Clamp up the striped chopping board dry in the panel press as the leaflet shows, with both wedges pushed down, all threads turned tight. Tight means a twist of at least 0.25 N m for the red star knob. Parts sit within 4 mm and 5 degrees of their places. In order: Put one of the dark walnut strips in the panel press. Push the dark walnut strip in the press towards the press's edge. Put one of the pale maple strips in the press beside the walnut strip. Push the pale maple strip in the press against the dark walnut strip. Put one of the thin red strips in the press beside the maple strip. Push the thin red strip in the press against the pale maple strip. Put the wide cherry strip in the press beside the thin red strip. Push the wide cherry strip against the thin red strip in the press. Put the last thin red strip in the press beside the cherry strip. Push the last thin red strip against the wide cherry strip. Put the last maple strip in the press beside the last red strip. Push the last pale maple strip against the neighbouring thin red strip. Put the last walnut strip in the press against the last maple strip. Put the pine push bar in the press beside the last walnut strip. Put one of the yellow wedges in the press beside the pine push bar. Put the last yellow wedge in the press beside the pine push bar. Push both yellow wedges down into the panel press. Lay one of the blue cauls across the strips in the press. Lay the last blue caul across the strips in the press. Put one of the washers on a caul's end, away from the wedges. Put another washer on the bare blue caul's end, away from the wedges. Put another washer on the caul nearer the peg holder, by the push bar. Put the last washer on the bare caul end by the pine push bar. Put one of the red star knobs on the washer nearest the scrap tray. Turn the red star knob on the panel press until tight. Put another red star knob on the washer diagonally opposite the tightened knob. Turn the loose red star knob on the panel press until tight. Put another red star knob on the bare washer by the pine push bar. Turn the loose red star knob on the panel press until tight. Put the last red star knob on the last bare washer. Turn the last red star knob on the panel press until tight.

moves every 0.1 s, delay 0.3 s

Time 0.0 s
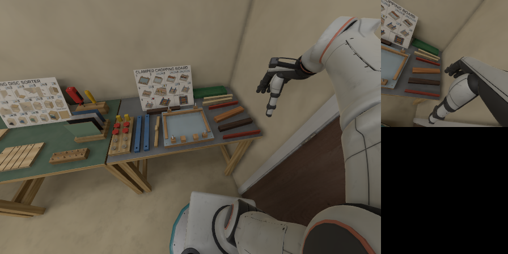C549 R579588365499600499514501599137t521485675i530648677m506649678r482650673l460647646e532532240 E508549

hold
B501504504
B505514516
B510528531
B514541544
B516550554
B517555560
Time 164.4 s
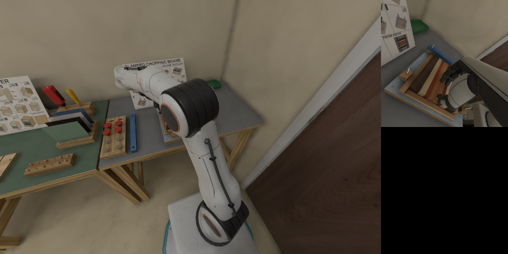C546 R461624395508600502595492532039t521536676i533596678m509596678r486557594l470555585e495542304 E481547

R449505483500500499500
R450506483500500499500
R451506483500499499500
R454505484501499499500
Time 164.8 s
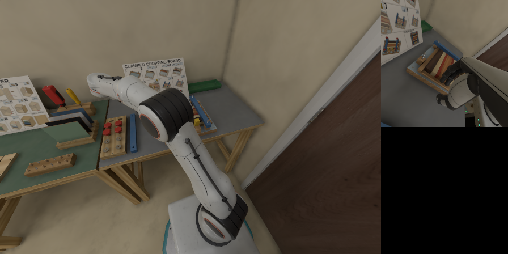C546 R439627388511599504594489532039t521536676i533596678m509596678r486557594l470555585e482550306 E481547

R465508489
R480512494
R493509498
R499503499
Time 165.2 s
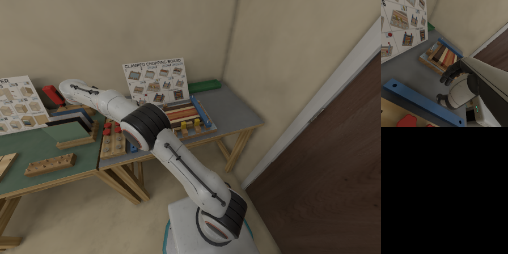C546 R418629381514599505594485532039t521536676i533596678m509596678r486557594l470555585e467562308 E481547

hold
hold
hold
hold
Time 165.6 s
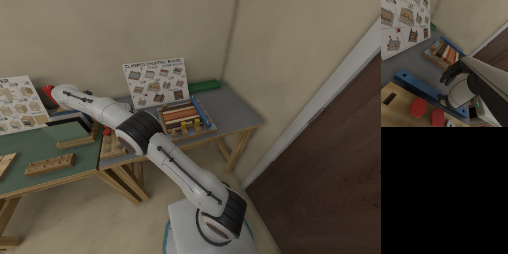C546 R412633379514599505594485532039t521536676i533596678m509596678r486557594l470555585e463567308 E481547

R502499500
R503499501
hold
hold
hold
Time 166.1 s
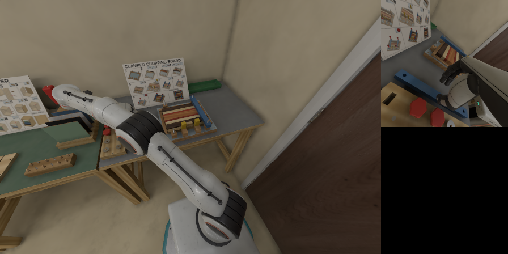C546 R412633379513599505594486532039t521536676i533596678m509596678r486557594l470555585e464567308 E481547

hold
R501499499
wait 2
R501506499
R501512498
R502513499
R504509500
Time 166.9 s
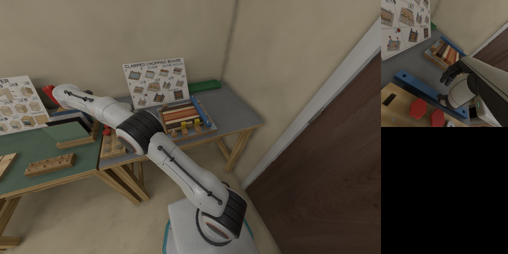C546 R413633379513599505594486532039t521536676i533596678m509596678r486557594l470555585e464567308 E481547

R508505502
R512502503
R514502504
R514501503t501501500
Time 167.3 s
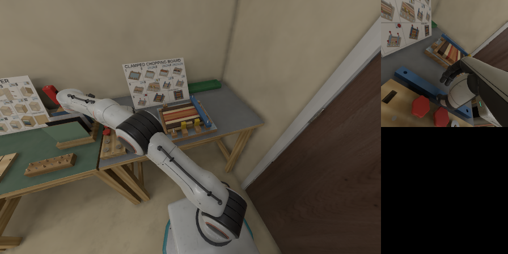C546 R413638379513599505594486532039t521536676i533596678m509596678r486557594l470555585e464567308 E481547

R514500503t501502500
R512498503
R507493501500501500500t501502500
R502489499500501501500
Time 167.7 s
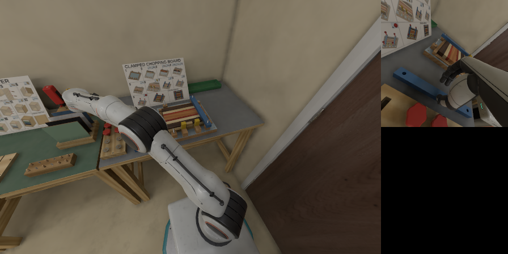C546 R417638381512599505594487533040t521535677i533596678m509596678r486557594l470555585e467563308 E481547

R497492498499500504500t500500501
R495498497497500508500t500499500
R495501498497500508500
R496500498498500507500
